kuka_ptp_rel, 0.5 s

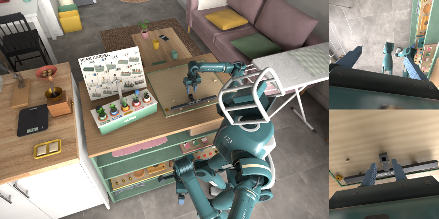R joints 95 111 -86 123 -86 99 80, 250 -485 80, -1 0 -100, -93 -37 1, 40. L joints 113 64 -87 124 -68 104 -117, 340 250 178, 0 0 -100, 0 -100 0, 110. Torso joints 273. Base. Camera 384 665 1174, 3 -66 -75, -100 -3 -2

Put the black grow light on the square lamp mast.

R: PTP_REL {A1 -1.41, A2 0.31, A3 -2.26, A4 0.37, A5 -1.49, A6 -3.04, A7 0.01}
L: PTP_REL {A1 -0.02, A2 0.04, A3 -0.02, A4 -0.01, A5 -0.02, A6 -0.02, A7 -0.06}
